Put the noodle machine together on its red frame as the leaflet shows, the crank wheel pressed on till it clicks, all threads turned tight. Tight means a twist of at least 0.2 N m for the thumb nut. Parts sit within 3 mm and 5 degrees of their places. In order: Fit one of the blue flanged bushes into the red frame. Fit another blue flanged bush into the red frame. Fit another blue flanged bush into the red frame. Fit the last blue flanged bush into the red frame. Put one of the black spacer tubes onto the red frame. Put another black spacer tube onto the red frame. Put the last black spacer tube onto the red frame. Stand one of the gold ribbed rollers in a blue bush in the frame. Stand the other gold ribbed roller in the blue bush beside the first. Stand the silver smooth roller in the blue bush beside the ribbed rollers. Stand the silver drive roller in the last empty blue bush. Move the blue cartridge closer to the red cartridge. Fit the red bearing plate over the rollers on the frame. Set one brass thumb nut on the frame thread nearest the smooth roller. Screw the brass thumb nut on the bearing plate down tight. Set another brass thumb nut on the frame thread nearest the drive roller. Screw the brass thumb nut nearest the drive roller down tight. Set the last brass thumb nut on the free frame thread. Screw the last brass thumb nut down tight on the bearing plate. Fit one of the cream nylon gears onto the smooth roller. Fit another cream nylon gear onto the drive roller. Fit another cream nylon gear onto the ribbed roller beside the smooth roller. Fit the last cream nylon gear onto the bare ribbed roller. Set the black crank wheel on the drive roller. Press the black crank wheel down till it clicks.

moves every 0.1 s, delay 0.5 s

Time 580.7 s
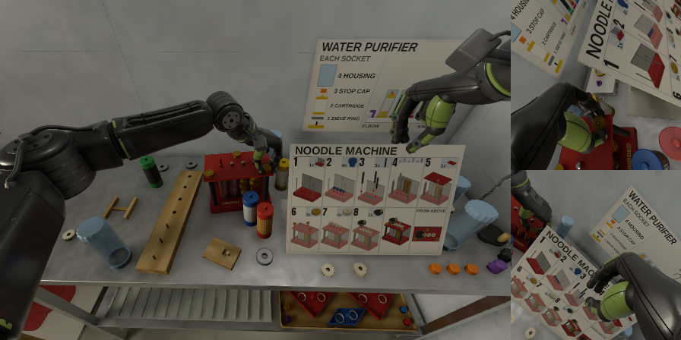C543 R568557329500600500485500599013t515533624i524560626m507561625r490540566l478539559e628533260 L509605364499600500414500450018t516470624i524437626m506438625r490459557l478459552e424557311 E501543

L499499499500525500500
L499499499500524500500t497489497i499509497r500499500
L499499498500518501500
L499499497499509501500
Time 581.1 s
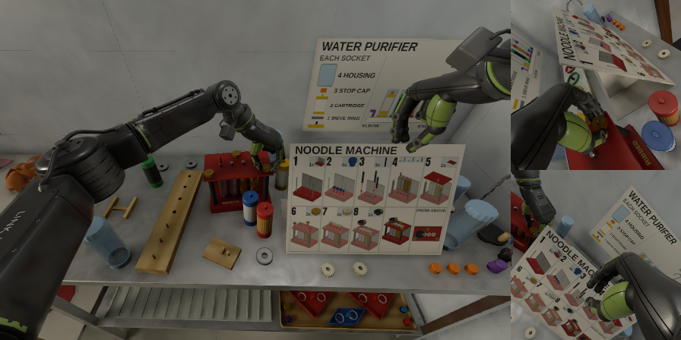C543 R568556329500600500485500599013t515533624i524560626m507561625r490540566l478539559e628533260 L508605364500600501400500509018t516470624i524436626m506438625r490458556l478458551e435561314 E501543

hold
hold
hold
L499499498500497500500t499495499i499504499m500502499
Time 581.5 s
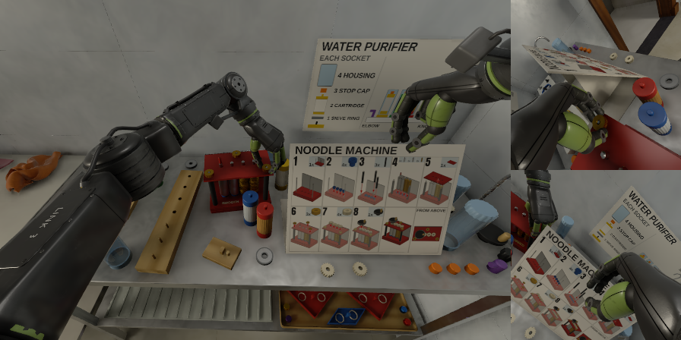C543 R568556329500600500485500599013t515533624i524560626m507561625r490540566l478539559e628533260 L508605365501600501412500547017t516469624i524436626m506438625r490458556l478458551e453559314 E501543

L499499498500492500500t501500500i500501500m500501500
L499499499499483500500t500502500i500498500m500498500e465503502
L499499499499475501500t500504500i500496500m500496500
L498499498499471500500
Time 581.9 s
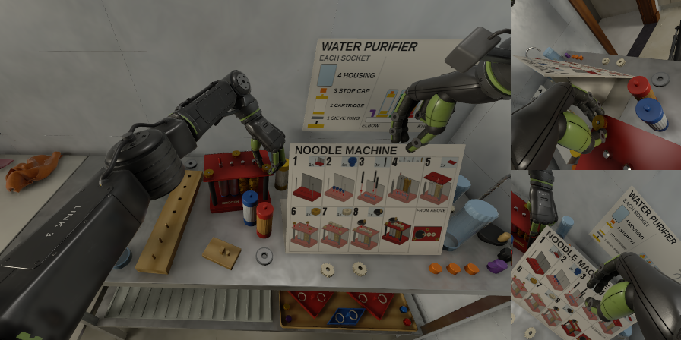C543 R568556329500600500485500599013t515533624i524560626m507561625r490540566l478539559e628533260 L508605365500600500416500554017t515469624i525436625m506438625r490457556l478458551e459557314 E501543

L499498497499467499500t500501500
L499498498500461500500t500501500i500498500m500498500r500501502l500501501
L500498498500457500500i499499500r500502504l501502503
L501498498500459499500r500501503l501503504
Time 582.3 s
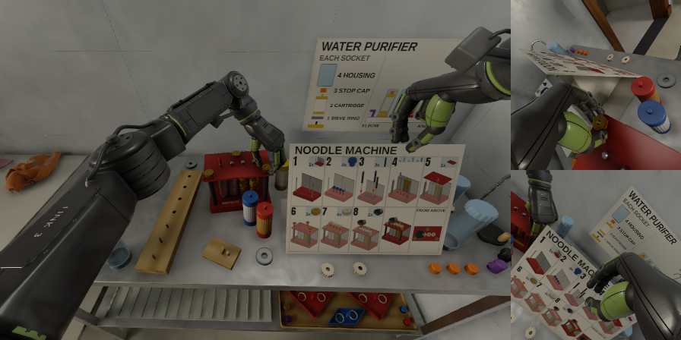C543 R568556329500600500485500599013t515533624i524560626m507561625r490540566l478539559e628533260 L508605365500600501410500543020t515471624i525435626m506437625r490457556l478458551e450558314 E501543

L501498498500461499500r500501506l500501504
L500498498499461499500r500501505
L499499498499462499500r500501505l500500502e499494500
L499499499500461499500r500500502l501500502
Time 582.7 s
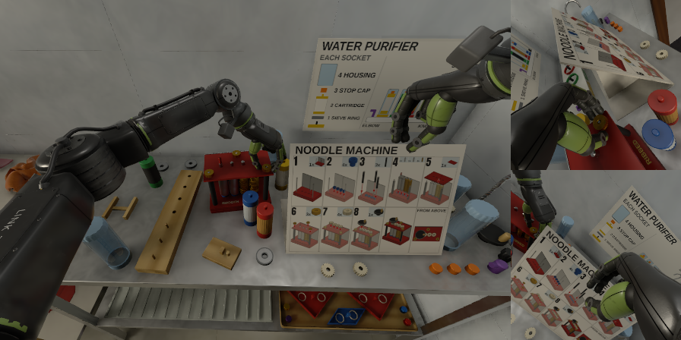C543 R568556329500600500485500599013t515533624i524560626m507561625r490540566l478539559e628533260 L508605364499600500400499495026t515473624i525432626m506433625r490457556l478458551e432559313 E501543

L500499499500458500500r500500502
L499498500500453500500i500501500l500500502
L500499499500450500500
L500499499500449500500l500500501
